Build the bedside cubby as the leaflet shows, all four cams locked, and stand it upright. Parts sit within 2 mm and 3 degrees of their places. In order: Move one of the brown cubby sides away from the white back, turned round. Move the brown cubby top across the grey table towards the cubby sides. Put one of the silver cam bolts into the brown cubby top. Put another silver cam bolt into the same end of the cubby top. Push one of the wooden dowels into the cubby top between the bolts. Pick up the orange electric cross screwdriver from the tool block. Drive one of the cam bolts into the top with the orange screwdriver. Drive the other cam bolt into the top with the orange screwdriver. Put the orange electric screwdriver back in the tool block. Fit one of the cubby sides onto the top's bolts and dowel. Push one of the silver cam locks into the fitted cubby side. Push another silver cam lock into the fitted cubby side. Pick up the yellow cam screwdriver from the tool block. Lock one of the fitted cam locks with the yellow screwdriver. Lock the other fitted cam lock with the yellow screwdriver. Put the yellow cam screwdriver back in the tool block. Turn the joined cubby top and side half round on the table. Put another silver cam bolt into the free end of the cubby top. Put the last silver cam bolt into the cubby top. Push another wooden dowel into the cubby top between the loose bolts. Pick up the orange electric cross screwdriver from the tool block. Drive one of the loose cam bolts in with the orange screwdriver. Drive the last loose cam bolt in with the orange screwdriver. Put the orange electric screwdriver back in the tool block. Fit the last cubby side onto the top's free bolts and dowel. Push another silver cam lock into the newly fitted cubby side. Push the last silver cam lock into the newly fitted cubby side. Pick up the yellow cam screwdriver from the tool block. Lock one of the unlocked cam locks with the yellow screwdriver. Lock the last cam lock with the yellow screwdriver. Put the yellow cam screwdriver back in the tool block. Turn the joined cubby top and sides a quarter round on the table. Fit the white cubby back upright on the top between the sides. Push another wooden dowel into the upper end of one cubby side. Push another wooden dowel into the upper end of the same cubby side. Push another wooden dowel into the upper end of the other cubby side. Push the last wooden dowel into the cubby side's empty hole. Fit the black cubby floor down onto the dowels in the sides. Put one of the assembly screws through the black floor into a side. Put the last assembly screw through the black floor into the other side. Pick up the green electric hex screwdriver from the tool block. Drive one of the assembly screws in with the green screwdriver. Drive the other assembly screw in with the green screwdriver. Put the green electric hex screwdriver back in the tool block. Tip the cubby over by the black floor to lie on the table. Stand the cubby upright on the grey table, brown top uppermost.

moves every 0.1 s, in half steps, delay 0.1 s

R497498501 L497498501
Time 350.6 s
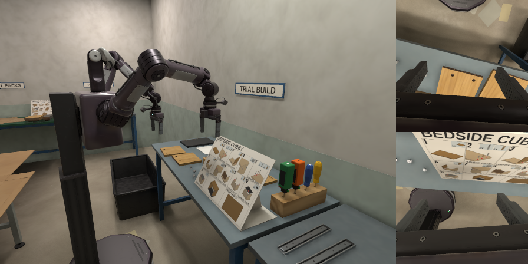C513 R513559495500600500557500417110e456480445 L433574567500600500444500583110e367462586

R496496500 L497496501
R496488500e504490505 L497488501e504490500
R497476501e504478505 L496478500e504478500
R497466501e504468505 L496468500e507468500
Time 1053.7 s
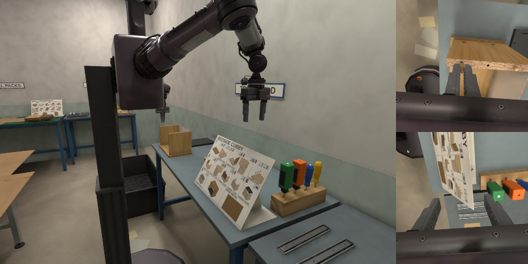C513 R555534452500600500592500540070e519450388 L425579676500600500592500540006e413485606

L500496492
hold
hold
hold
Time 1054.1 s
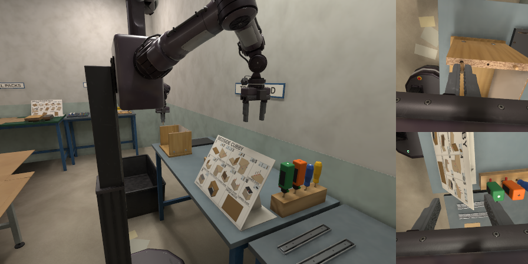C513 R555534452500600500592500540070e519450388 L426579676500600500592500540006e412485606

hold
L499504493501500499500
L499510490
L496510493
L499508496
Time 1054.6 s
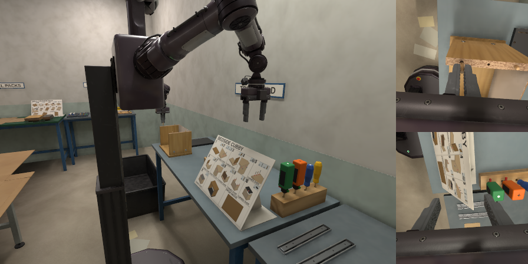C513 R555534452500600500592500540070e519450388 L426581675500600500592500540006e410485606

L500508497
L499508496
L500506494
L499506496
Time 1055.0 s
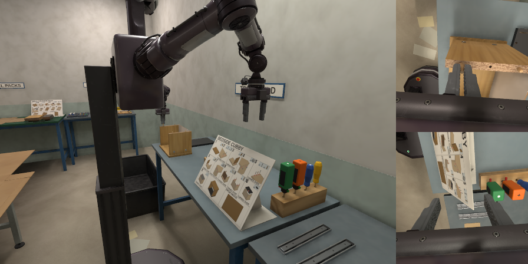C513 R555534452500600500592500540070e519450388 L426583675500600500592500540006e411486606

hold
hold
hold
hold
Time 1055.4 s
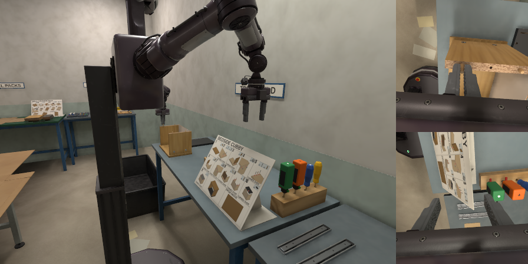C513 R555534452500600500592500540070e519449389 L426584675500600500591500540006e412487606

hold
L499504496
L499510496
L499514496
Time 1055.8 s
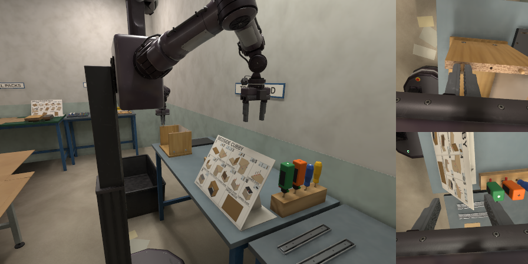C513 R555534452500600500592500540070e520449389 L426585675500600500591500540006e412487606

L499516496
L499518496
L499518496
L499516496
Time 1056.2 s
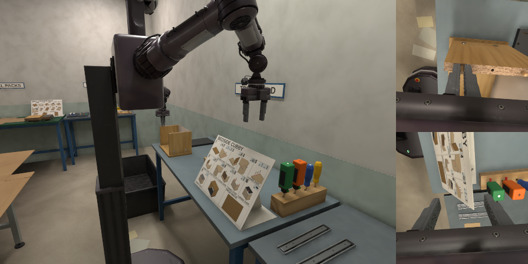C513 R555534452500600500592500540070e520449389 L426587675501600500591499540006e414489606

hold
hold
hold
hold
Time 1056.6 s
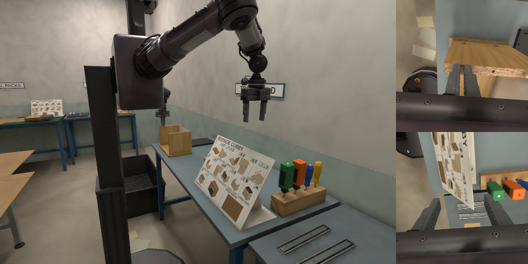C513 R555534452500600500592500540070e520449389 L426588675500600500591500540006e414489606

L499504496
L499500496500500500516
hold
L499500496501500499500
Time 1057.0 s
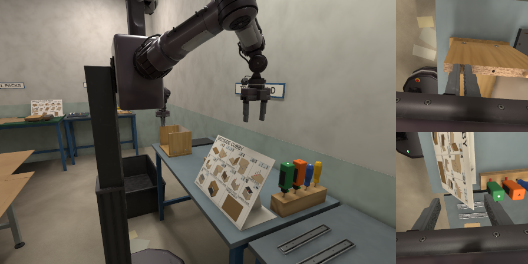C513 R555534452500600500592500540070e520449389 L426588675500600500591500540006e413489606

L497500497
L496496496
L496478496
L497460497
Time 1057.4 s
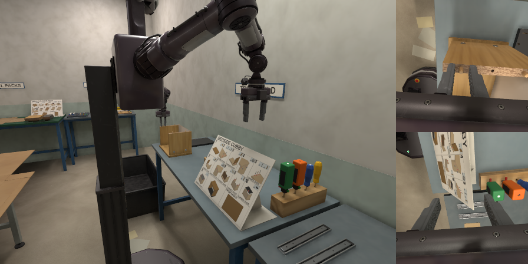C513 R555534452500600500592500540070e519449389 L426588675500600501592499540022e412488606

L499468496
hold
hold
hold
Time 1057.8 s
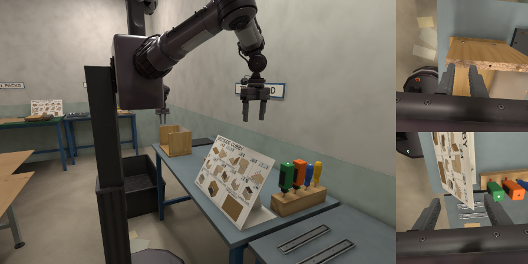C513 R554534452500600500592500540070e519450388 L425582675501600501591499540022e409485606

hold
hold
L497498497
L497496497
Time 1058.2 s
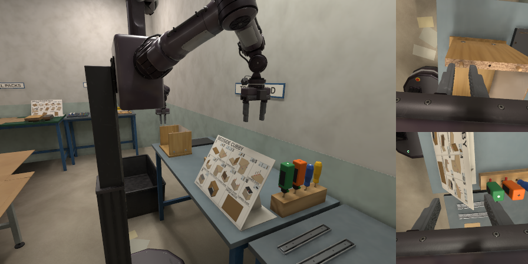C513 R555534452500600500592500540070e519449388 L426582675500600501591499540022e409485606

hold
hold
hold
L499500496500500500478
hold
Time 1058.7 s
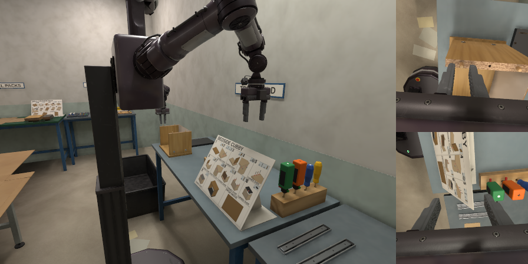C513 R555534452500600500592500540070e519450388 L426582675500600501591499540022e410485606

hold
L497498497
L497504497
L499510496
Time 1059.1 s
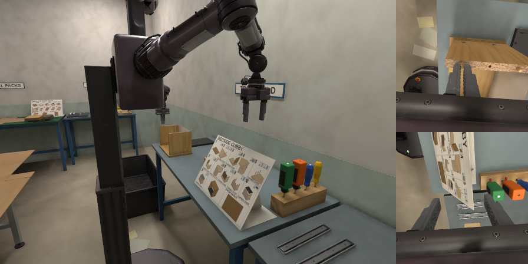C513 R555534452500600500592500540070e519450388 L425583675500600501591499540000e410486606

L499514496
L499512496
L499514496
L499522496
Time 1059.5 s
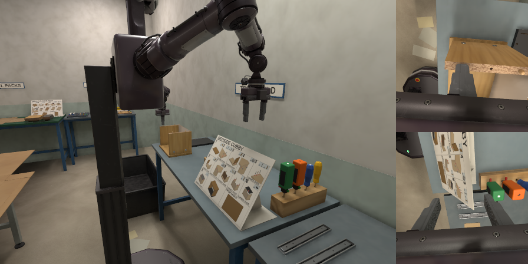C513 R555534452500600500592500540070e519449388 L425585675501600501591499541000e412487606

L499528496
L499524496
L499512496499502501500
L499496496
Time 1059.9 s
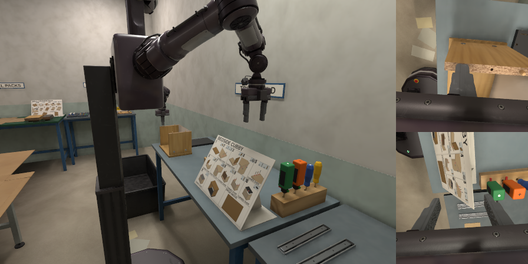C513 R555534451500600500592500540070e520449389 L425585675501600502591498541000e413488606

L499480496
L499468496500500500522
L497472494
hold
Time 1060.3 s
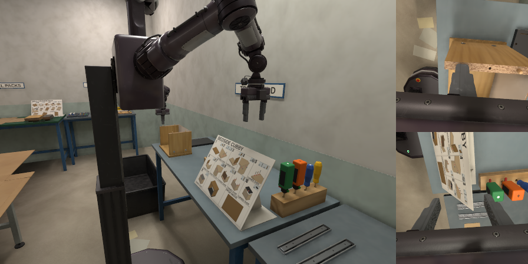C513 R555534453500600500592500540070e520450389 L425583676500600501592500540000e409485606

L499494493
hold
hold
hold
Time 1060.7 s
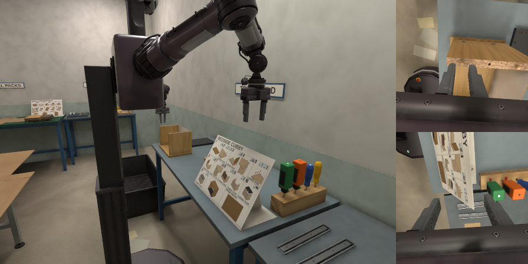C513 R555534452500600500592500540070e519449388 L425581675500600501592499540022e409485606

hold
hold
hold
hold
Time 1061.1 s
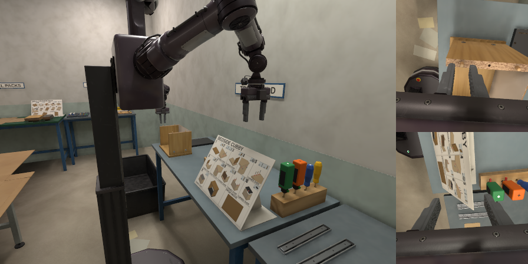C513 R555534452500600500592500540070e519450388 L425581675500600501592499540022e409485606

hold
B502503501
B505509503
B508517506
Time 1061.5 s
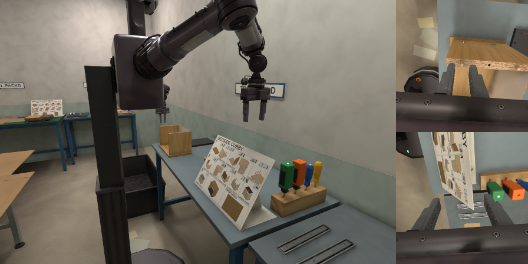C513 R555534452500600500592500540070e520449389 L425581675500600501592499540022e409485606

B511524509
B514530511
B517535513
B519540514
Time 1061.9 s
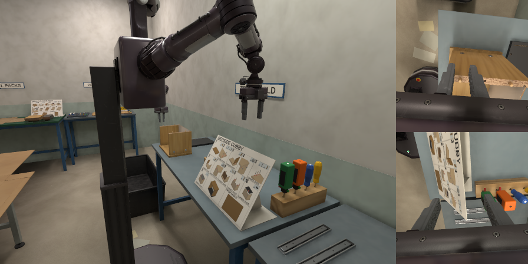C513 R556534466500600500591500542070e522449403 L421580686500600501591499542022e406485617

B521545516
B523549518
B524552519
B525555520
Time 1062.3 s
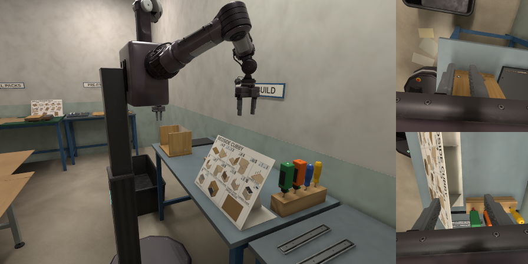C513 R556534495500600500588500547070e526449429 L410581707500600501588499547022e399485637

B526557520
B527558521
B527557521
B526556520
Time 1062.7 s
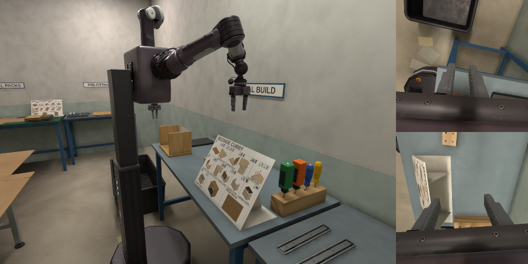C513 R554534531500600500585500552070e528449463 L396581734500600501585499552022e389485663

B525555520
B524553519
B523549518
B522545516
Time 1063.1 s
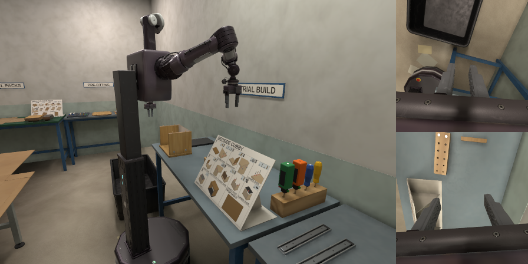C513 R551534566500600500582500558070e529450496 L380581759500600501582500557022e377485688

B519540515
B516535513
B514529511
B512523508
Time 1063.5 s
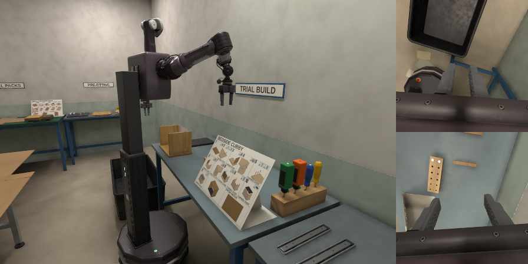C513 R547534593500600500579500561070e528450521 L367581777500600501579500561022e367485705

B508517506
B505510503
hold
hold
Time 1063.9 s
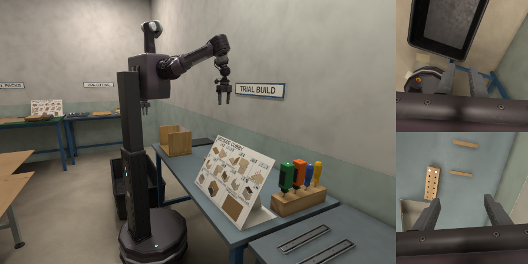C513 R544534604500600500578500563070e527450532 L361581785500600501578499563022e363484713

hold
hold
hold
hold
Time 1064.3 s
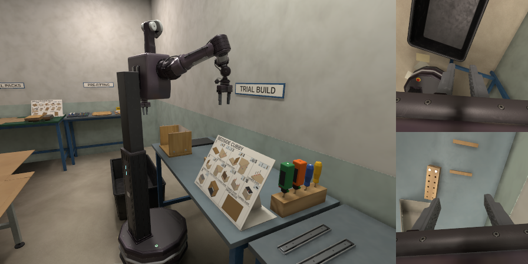C513 R545534602500600500578500563070e527450532 L362580784500600501578499563022e363485713

hold
hold
hold
hold
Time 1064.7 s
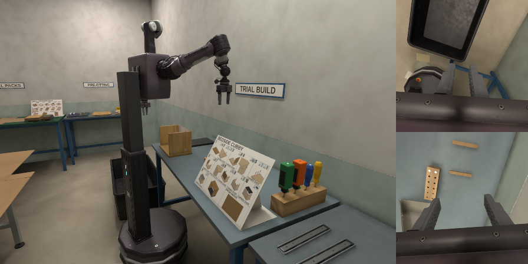C513 R545534604500600500578500563070e528449533 L361581785500600501578500563022e364485713

R500500496 L500498496
R499510498e502508508 L500508496e511514504
R499524498e502524508 L500524496e508528503
R499538498e501536506 L501538497e508540503
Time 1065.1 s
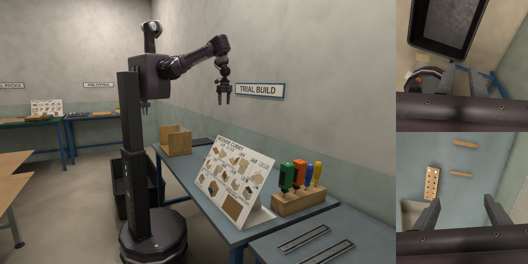C513 R545535603500600500578500563070e528450533 L361582784500600501578499563022e364486713

R501548497e503544505 L501546497e511548504
R500546496e503544505 L500544496e508546503
R500542496e503540505 L500540496e508544503
R498538496e501538506 L500534496e508542503
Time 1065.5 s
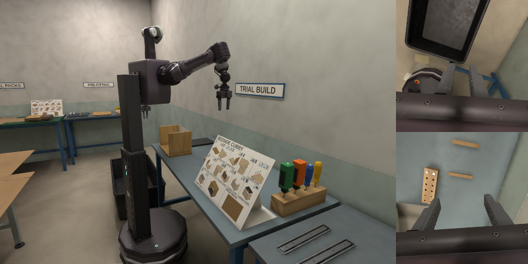C513 R545545603500600500578500563070e528459533 L361592784500600501578500563022e365495713

R498538496e501538506 L500534496e505542502
R498542496e501540506 L500540496e505546502
R500540496e501542506 L500540496e505546502
R501528497e500538504 L500528496e503538501
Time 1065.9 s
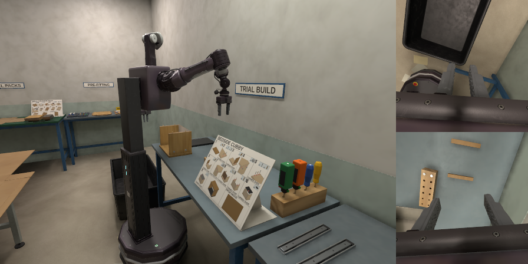C513 R545554603500600500578500563070e528468533 L361601784500600501578499563022e365504713

R501512497e500520504 L500510496e503522501
hold
hold
hold
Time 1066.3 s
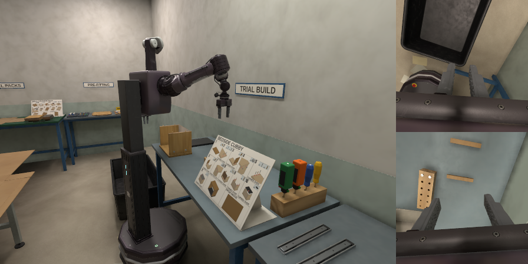C513 R545557603500600500578500563070e528473533 L362605784500600501578499563022e364509713

R498502496
R499502498500500500520 L500500496500500500540
R494512510 L516502487500502500540
R486526525500502500500 L538502479500502500540
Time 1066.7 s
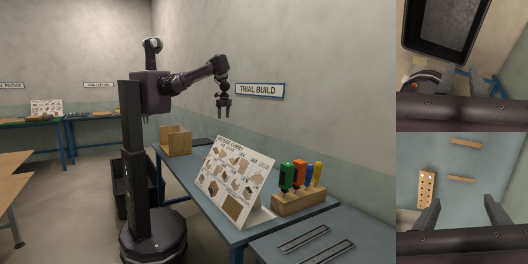C513 R545558603500600500578500563070e528473533 L362605784500600501578499563022e364509713

R477542543500506500500 L563504469500504500540
R470556562500508500500 L584510458500504500540
R466564571500506500500 L597512452500506500540
R466566571502506499500e514516587 L597512452500506500532
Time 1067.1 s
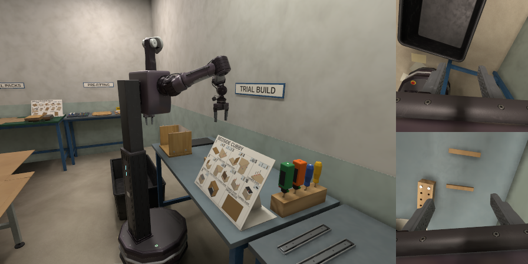C513 R539568615500600499580501559090e532476548 L377607777500600501580500560065e358507711

R465564569502508499500 L594512451500506500500
R465564569502508499500 L594510451500506500500
R465564569502506499500 L596510450500506500500
R465564569500506500500 L596512450500506500500
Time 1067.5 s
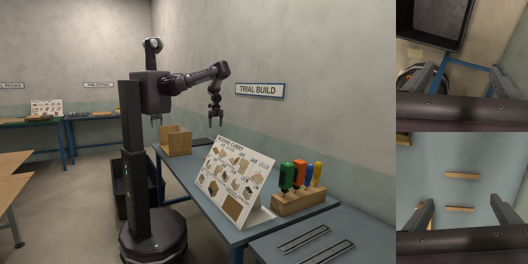C513 R531583632500600499584500555090e534482567 L399610767499600501583500556090e361508712

R466564571500508500500 L596512450499504498500e541506515
R465564569502508499500 L594512451499506498500
R465564569502506499500e474544587 L595510453500506500500
R465562569502506499500 L594512451500506500500
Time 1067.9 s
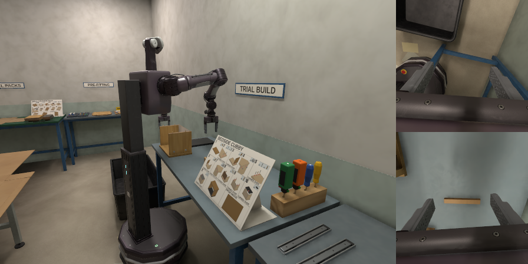C513 R525596646500600499586501551090e532490582 L417613758500600501585500553090e367509714

R465562569502508499500 L594512451500506500500
R465562569502508499500 L594510451500506500500
R465564569502506499500 L597510452500506500500
R467562568500506500500 L597510452500506500500
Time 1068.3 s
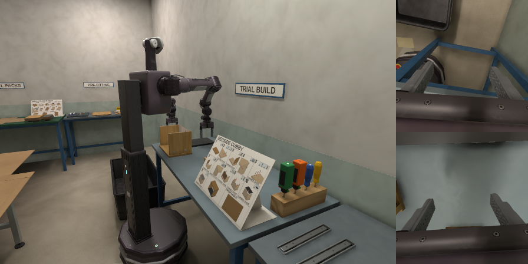C513 R517611662500600499589500546090e523501599 L439616748500600501587500549090e379513717

R472552556500506500500 L595512453500504500500
R479536542502504499500 L594512451500504500500e589516494
R488518521 L594510451500506500500
R496506502502502499500 L597508452502506499500
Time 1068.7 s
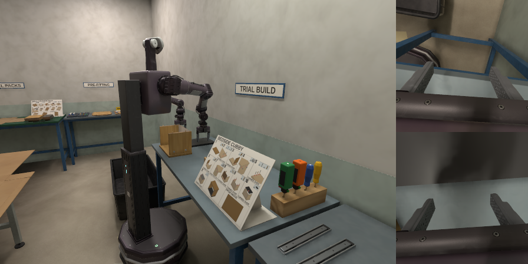C513 R510623676500600499591501542090e510513613 L463620736499600500589500546090e401518716

L596510450502506499500
R500498496 L594510451500506500500
L578508459500504500500
L556506470500504500500
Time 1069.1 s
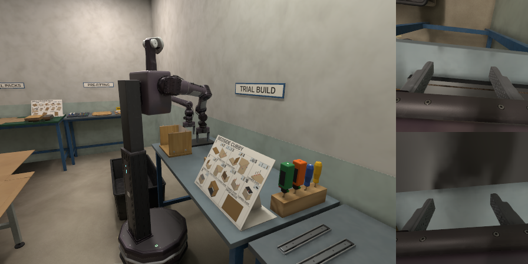C513 R510624676500600499591500541090e510514613 L484622726499600501591500542090e420522710

L528504484
hold
L498498496
hold
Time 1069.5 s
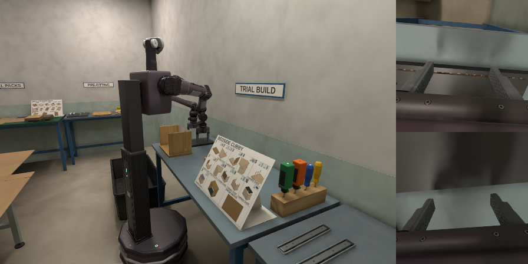C513 R510623676500600499591500541090e510514613 L489623723499600501591501540090e424522707

hold
hold
R502498495
R504498494 L497498499
